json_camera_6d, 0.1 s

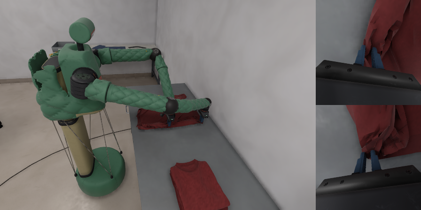R 414 147 1520, -6 81 59, -21 -59 78, 15. L 100 173 1444, -5 81 58, -22 -58 79, 18. Base. Camera 1814, 5 -81 -58
{"right": {"position": [0.414, 0.147, 1.520], "rotation": [-0.975, 0.082, -0.206, -0.214, -0.587, 0.780], "gripper": 0.015}, "left": {"position": [0.100, 0.173, 1.444], "rotation": [-0.975, 0.086, -0.207, -0.218, -0.577, 0.787], "gripper": 0.018}, "base": [0.000, 0.000, 0.000]}

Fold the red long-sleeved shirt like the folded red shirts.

{"right": {"position": [0.414, 0.146, 1.523], "rotation": [-0.975, 0.085, -0.204, -0.214, -0.582, 0.785], "gripper": 0.009}, "left": {"position": [0.099, 0.171, 1.448], "rotation": [-0.974, 0.084, -0.208, -0.218, -0.580, 0.785], "gripper": 0.005}, "base": [0.000, 0.000, 0.000]}
